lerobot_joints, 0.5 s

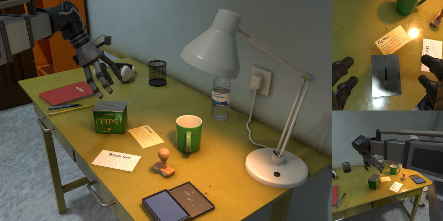R joints -80 68 66 -30 -86 168, 285 599 166, 51 -2 -86, 4 -100 5, 105, tips 18 -60 147, 18 60 147, -18 61 147, -18 -60 147. Torso joints 826. Camera 619 -327 576, -14 88 -46, 99 16 0
{"j1.pos": -79.6, "j2.pos": 67.9, "j3.pos": 65.8, "j4.pos": -30.2, "j5.pos": -85.8, "j6.pos": 167.5, "grip.pos": 83, "thumb_x.pos": 18.4, "thumb_y.pos": -60.5, "thumb_z.pos": 146.5, "index_x.pos": 18.4, "index_y.pos": 60.3, "index_z.pos": 146.9, "middle_x.pos": -18.4, "middle_y.pos": 60.6, "middle_z.pos": 146.9, "ring_x.pos": -18.4, "ring_y.pos": -59.8, "ring_z.pos": 147.0, "t1.pos": 825.9}

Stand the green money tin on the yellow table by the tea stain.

{"done": true}
